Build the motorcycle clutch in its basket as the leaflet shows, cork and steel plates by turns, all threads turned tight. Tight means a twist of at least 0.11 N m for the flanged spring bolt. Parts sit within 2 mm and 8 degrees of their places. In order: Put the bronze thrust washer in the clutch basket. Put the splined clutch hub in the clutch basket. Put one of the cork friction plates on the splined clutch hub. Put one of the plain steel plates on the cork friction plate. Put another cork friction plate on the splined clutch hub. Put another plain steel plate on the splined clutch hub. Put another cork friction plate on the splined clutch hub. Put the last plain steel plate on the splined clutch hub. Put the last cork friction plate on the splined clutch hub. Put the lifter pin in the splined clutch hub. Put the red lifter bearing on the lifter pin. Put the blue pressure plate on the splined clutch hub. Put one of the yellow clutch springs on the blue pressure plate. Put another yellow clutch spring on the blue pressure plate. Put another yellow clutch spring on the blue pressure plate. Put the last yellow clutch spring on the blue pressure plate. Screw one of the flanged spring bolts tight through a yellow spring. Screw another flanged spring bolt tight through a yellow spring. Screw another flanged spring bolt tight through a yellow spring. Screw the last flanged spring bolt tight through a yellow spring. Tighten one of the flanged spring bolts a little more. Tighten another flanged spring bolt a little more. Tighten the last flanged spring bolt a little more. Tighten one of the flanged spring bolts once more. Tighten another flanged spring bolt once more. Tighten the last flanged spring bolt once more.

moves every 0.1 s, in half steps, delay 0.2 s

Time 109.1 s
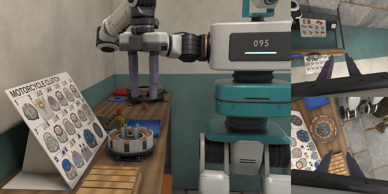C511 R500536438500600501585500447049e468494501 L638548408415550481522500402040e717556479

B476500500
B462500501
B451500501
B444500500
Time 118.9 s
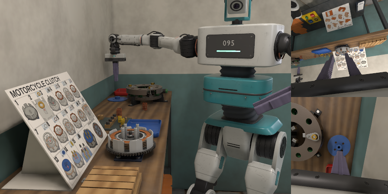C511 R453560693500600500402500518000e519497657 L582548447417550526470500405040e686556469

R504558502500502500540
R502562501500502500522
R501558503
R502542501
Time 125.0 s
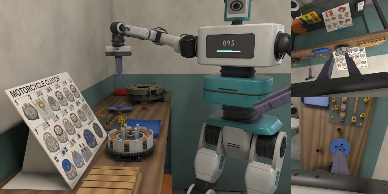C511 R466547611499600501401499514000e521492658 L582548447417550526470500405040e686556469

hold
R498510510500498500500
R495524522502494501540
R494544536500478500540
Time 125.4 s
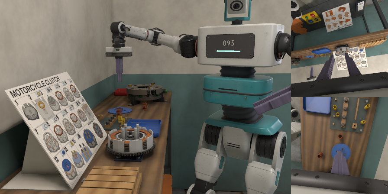C511 R467548602499600500401499514000e518492656 L582548447417550526470500405040e686556469

R491566548500460500540
R490582550500452500540
R491590544500450500540
R493584532500454500529e507510505
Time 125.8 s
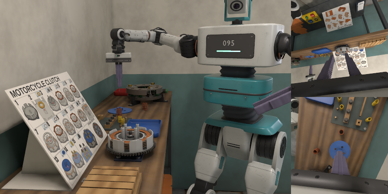C511 R466558609499600500400499497000e523491659 L582548447417550526470500405040e686556469

R496568520500464500500e499512502
R499548508500480500500
R501530503500492500500
R499514502
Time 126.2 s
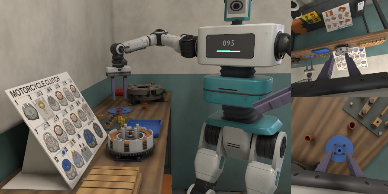C511 R465576617500600500407500464050e524493660 L582548447417550526470500405040e686556469

hold
hold
hold
R501510498
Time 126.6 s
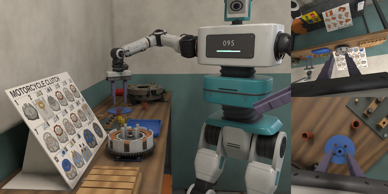C511 R465580617500600500408500461050e524493659 L582548447417550526470500405040e686556469

R501522498500498500500
R499532497
R501536498
R500530500
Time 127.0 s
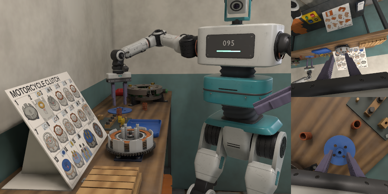C511 R465583617500600500408500460050e523493659 L582548447417550526470500405040e686556469

R500520500
R500510500
hold
R500500500
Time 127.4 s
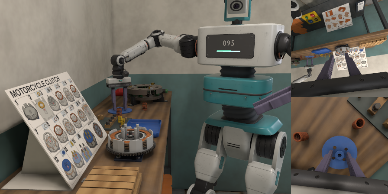C511 R465589617500600500408500460050e521494658 L582548447417550526470500405040e686556469

R500500500500500500460
R500500500500500500460
R500500500500500500460
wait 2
R500500500500500500466
hold
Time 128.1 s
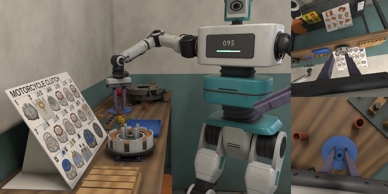C511 R465589617500600500408500460033e521494658 L582548447417550526470500405040e686556469

hold
R500484500
R500464500e514504508
R500440500
R500424496500498500500
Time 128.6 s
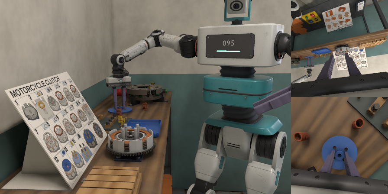C511 R465587617500600500408500460033e521493658 L582548447417550526470500405040e686556469

R506432474500492500500
R508446449500486500500
R512460429500482500500
R513470415500478500500
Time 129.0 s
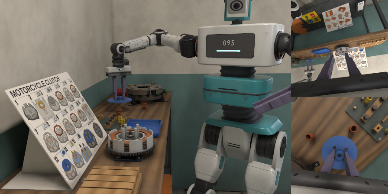C511 R465572613500600500410500456033e524493659 L582548447417550526470500405040e686556469

R515476411500476500500
R516480409500478500500
R515482407498480499500
R515482407498482499500
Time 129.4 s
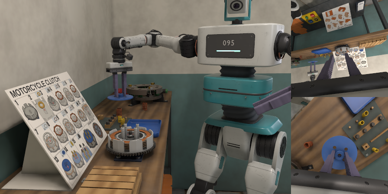C511 R468566594500600500419500442033e515494655 L582548447417550526470500405040e686556469

R515484407500484500500
R515486407500484500500
R515486407498486499500
R514486408498486499500
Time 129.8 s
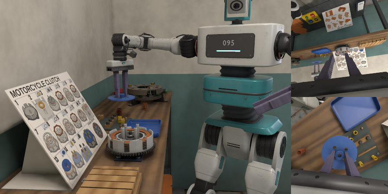C511 R472562573500600501428500431033e501499645 L582548447417550526470500405040e686556469

R517488407500486500500
R515488407500484500500
R515488407500482500500e459516412
R517488407497480501500
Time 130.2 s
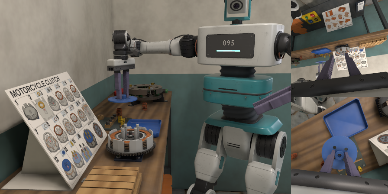C511 R475560552500600501436501423033e487506627 L582548447417550526470500405040e686556469

R517488407497482501500
R514488408500484500500
R515490407500486500500
R517490407497486501500e492484408
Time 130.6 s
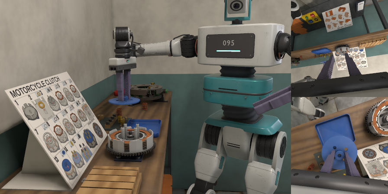C511 R478557532500600500447500415033e480509607 L582548447417550526470500405040e686556469

R517490407497484501500e498472417
R515490407497484501500e503470413
R515492407500484500500e510476413
R515494407500482500500
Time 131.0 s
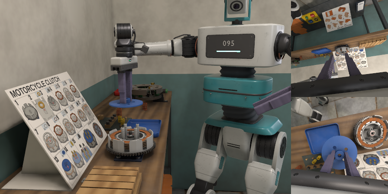C511 R482555511500600500458500409033e477507586 L582548447417550526470500405040e686556469

R515496407497480501500
R515498407497478501500
R515502407497476501500
R515510411497476501500
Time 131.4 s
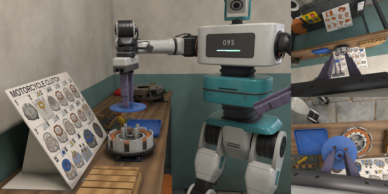C511 R485554490500600501471501404033e481503565 L582548447417550526470500405040e686556469

R511524431497480501500
R506534455500486500500
R502534479500494500500
R500528494
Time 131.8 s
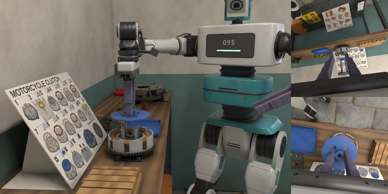C511 R488558472500600500487500401033e490502547 L582548447417550526470500405040e686556469

R499516502
R499504502
hold
hold
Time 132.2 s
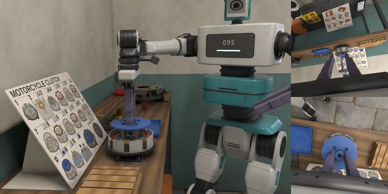C511 R488563471500600500489500401033e491505545 L582548447417550526470500405040e686556469

R498508499
R498518499498500499500
R498520499
R497520501
R497526501
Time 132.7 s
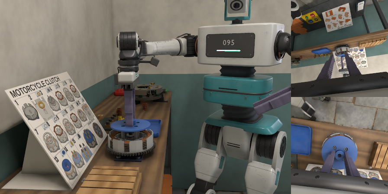C511 R488565471500600500489500401033e491506545 L582548447417550526470500405040e686556469

R497530501
R497530501
hold
hold
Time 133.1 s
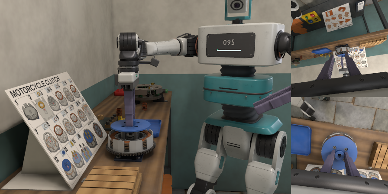C511 R488565471500600499489499401034e491506545 L582548447417550526470500405040e686556469

R497520501
R497512501
R497504501500498500500
R497498501
R497500501
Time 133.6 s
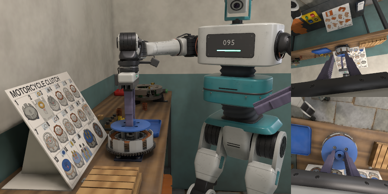C511 R488565471500600499489499401033e491506545 L582548447417550526470500405040e686556469

R500504500
R500510500
R500514500
R500514500
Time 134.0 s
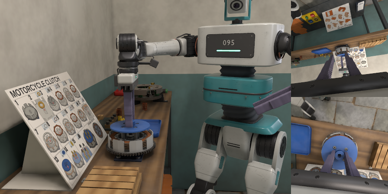C511 R487566471500600499489499401033e491507546 L582548447417550526470500405040e686556469

R500510500
R500506500
R500502500
hold
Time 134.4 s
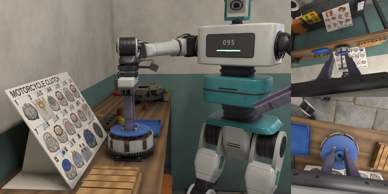C511 R487569471500600500489500401033e491508546 L582548447417550526470500405040e686556469

hold
R500510500
R500520500
R500522500
R500516500
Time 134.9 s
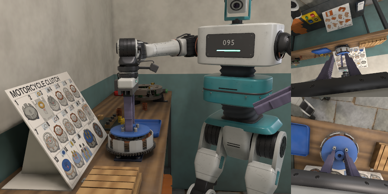C511 R487570471500600499489499401033e491509546 L582548447417550526470500405040e686556469

R500508500
hold
hold
R500502500499500502510
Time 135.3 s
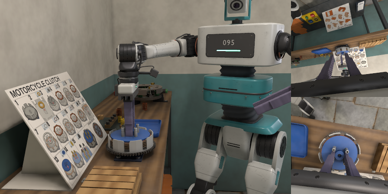C511 R487574471500600499489500401033e491510546 L582548447417550526470500405040e686556469

R500502500499500502509
R500502500500500500500
hold
hold
hold
